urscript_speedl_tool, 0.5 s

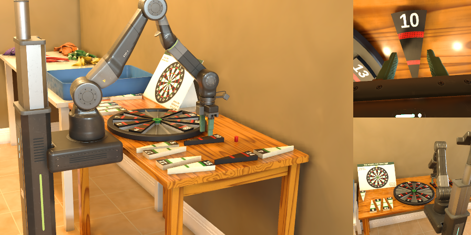R 138 648 2064, 0 100 0, 47 0 -88, 54. Base. Camera 700, 1 28 96, 100 -2 0

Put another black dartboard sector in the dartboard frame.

speedl(in_tool([0.000, 0.000, 0.043, 0.00, 0.00, 0.00]), a=5)
rq_move(129)
set_base([0.000, 0.000, 0.000])
